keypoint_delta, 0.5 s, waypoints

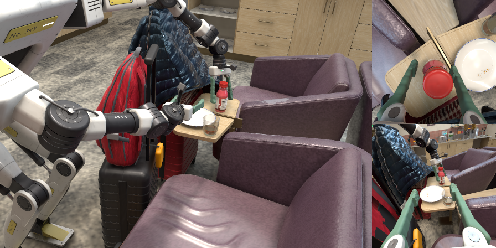R 49 594 1215, 30 18 93, 95 -5 -30, 86. L 224 736 1564, 15 95 -27, -86 0 -50, 88. Camera 1361, 3 49 87, 100 -6 0

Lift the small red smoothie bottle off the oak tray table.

R500500500 L500500500534500520465499479
